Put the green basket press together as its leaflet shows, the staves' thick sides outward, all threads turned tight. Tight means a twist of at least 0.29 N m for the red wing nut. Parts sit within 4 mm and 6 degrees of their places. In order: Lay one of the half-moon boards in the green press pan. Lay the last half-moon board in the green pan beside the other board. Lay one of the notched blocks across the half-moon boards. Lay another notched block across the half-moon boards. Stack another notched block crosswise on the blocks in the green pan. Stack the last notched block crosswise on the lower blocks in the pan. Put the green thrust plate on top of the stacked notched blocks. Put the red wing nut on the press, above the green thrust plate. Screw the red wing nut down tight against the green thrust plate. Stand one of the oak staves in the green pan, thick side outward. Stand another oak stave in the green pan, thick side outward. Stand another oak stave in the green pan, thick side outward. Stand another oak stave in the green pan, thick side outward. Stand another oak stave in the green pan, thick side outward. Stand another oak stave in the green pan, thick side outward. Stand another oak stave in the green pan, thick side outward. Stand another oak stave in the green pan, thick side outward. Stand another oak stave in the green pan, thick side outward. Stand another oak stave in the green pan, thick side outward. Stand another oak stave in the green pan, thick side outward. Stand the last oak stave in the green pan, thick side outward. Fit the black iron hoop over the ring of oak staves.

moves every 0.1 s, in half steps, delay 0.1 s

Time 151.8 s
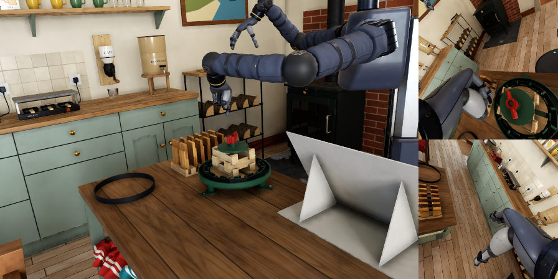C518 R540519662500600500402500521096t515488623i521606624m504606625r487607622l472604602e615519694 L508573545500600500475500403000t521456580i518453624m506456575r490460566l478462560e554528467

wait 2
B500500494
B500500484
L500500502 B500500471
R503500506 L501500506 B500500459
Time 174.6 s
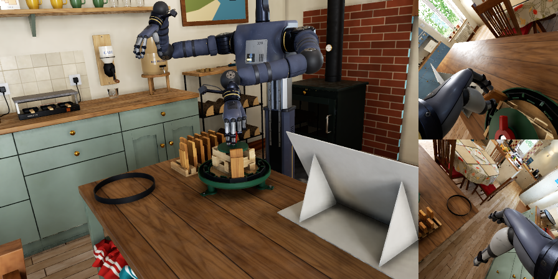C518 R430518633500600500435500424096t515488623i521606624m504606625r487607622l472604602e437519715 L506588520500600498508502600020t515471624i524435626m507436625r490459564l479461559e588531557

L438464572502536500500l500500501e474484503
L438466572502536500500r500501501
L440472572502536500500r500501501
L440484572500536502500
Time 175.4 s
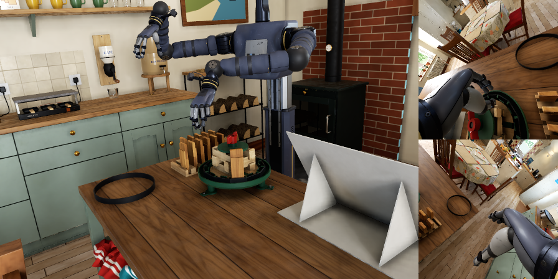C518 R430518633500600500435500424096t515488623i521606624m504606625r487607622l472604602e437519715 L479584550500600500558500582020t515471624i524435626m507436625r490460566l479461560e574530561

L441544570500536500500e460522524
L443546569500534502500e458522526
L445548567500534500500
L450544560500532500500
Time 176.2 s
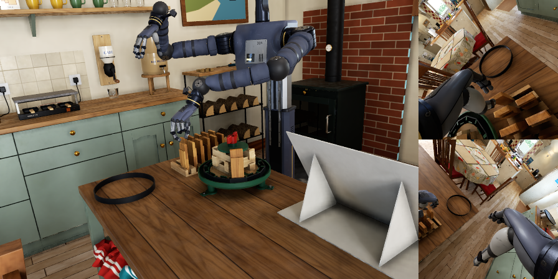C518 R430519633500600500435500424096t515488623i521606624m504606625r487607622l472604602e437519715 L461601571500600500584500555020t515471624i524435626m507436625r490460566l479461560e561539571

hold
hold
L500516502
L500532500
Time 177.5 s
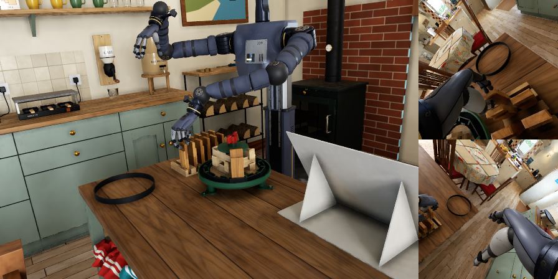C518 R430519633500600500435500424096t515488623i521606624m504606625r487607622l472604602e437519715 L461609571500600500584500555016t515469624i524438626m506438626r490460566l479461560e561543572

L502504502t500495500i500506500m500506500
Lt500498500i500506500m500506500
Lt500497499i500502499m500502499
Lt501491497i499503498m500502498r500500499l500500499
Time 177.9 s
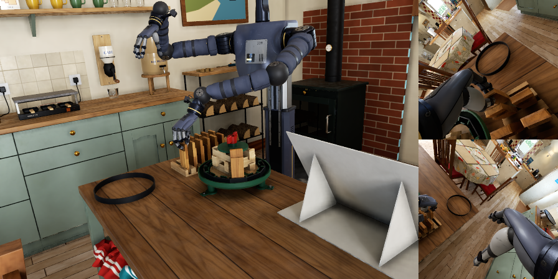C518 R430518633500600500435500424096t515488623i521606624m504606625r487607622l472604602e437519715 L462609571500600500584500555009t515468625i524444626m506444626r490460566l479461560e561543572

Lt502484495i499504498m500504497r500500497l501500497
L500496500t502484495i498506498m499506497
L500478500i498508497m499507497r500500497l501499497e501482492
L502458498r500500497l501500497
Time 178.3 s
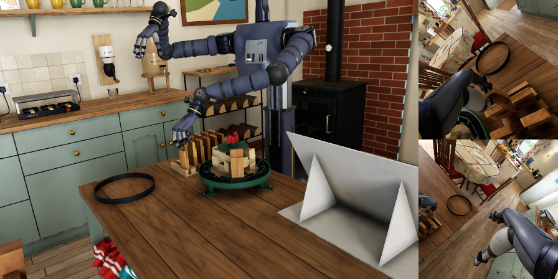C518 R430519633500600500435500424096t515488623i521606624m504606625r487607622l472604602e437519715 L462609571500600500584500555007t515465624i524442626m506442625r490460563l479461557e561542572

L510448486500496500500
L519448470502492500500r500500497l500500498
L535454447500486500500
L546456429500482500500t501486495r500499497l500499498
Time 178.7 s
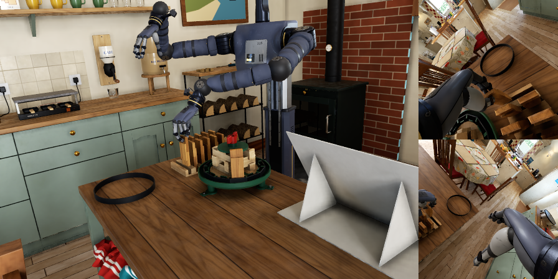C518 R430519634500600500435500424096t515488623i521606624m504606625r487607622l472604602e437519715 L465599567500600500581500558007t515465624i523443626m506443625r490460560l479461554e565537567

L550460420500478500500e547476469
L552462419500478500500e544474472
L552466419500478500500r499499499l500499499e544474474
L552470417500478500500
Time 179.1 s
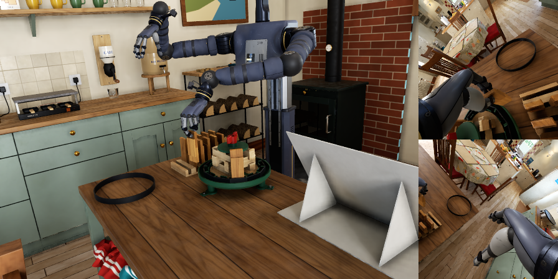C518 R430518633500600500435500424096t515488623i521606624m504606625r487607622l472604602e437519715 L476590550499600500571501570007t515465624i523443625m506443625r491459558l479460552e575532561

L552476415500478500500
L554484415500478498500r500499499l500499499
L557492412500478498500
L556496415500478500500e535492490
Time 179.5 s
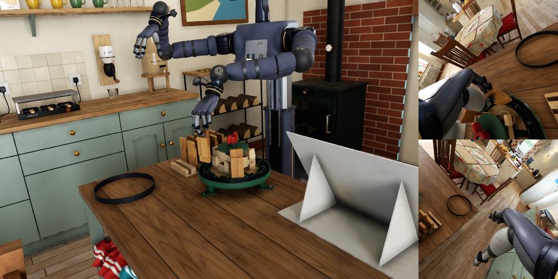C518 R430519633500600500435500424096t515488623i521606624m504606625r487607622l472604602e437519715 L487586532500600500558500581007t515465624i523443625m506443625r490458557l478459551e584530558

L552502419500480500500r500498499e527492491
L544504431500482500500
L530514454500488500500
L514520477500494500500
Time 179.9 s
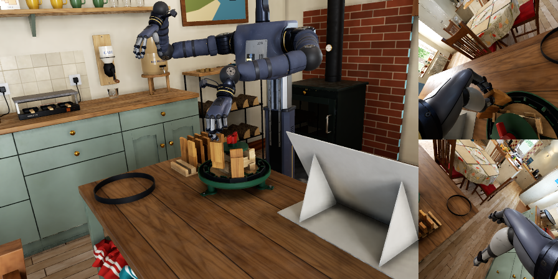C518 R430519633500600500435500424096t515488623i521606624m504606625r487607622l472604602e437519715 L498587516500600500546500589007t515465624i523443625m506443625r490457556l478458551e588529556

L504518491
hold
L500502502
hold
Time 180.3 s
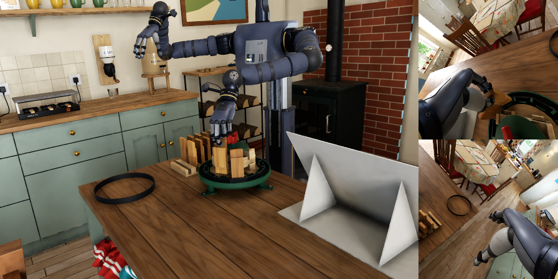C518 R430519633500600500435500424096t515488623i521606624m504606625r487607622l472604602e437519715 L499590514500600500545500589007t515465624i523443625m506443625r490457556l478458551e588531557

hold
hold
L500508502
L500518502
L498522502500500498500
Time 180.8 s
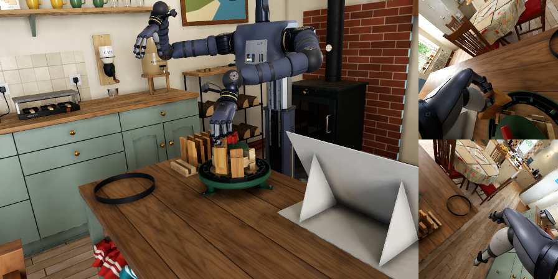C518 R430519633500600500435500424096t515488623i521606624m504606625r487607622l472604602e437519715 L499591514500600500545500589007t515465624i523443625m506443625r490457556l478458551e588532557

L500518500
L500520502498500500500
L501522504
L501524504
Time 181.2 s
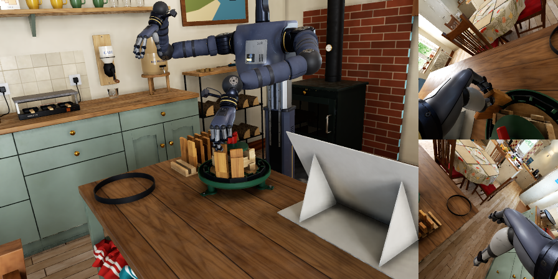C518 R430519633500600500435500424096t515488623i521606624m504606625r487607622l472604602e437519715 L499596514500600499545500589007t515465624i523443625m506443625r490457556l478458551e588534558

L502520502498500502500
L502514502
hold
hold
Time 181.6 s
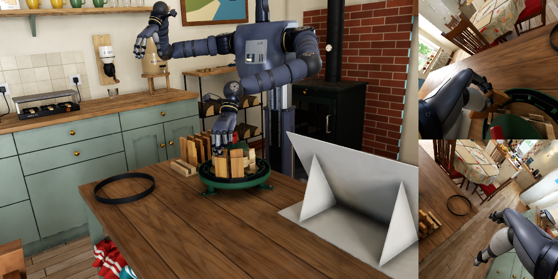C518 R430518633500600500435500424096t515488623i521606624m504606625r487607622l472604602e437519715 L499599515499600499545501589007t515465624i523443625m506443625r490457556l478458551e588536558

L500498500t501489497i499506498m500506498
Lt500496499i500502499m500502499
L500496500t500501500i500499500m500499500
L500496500t500502500i500498500m500498500
L500496500t500503500i500497500m500497500
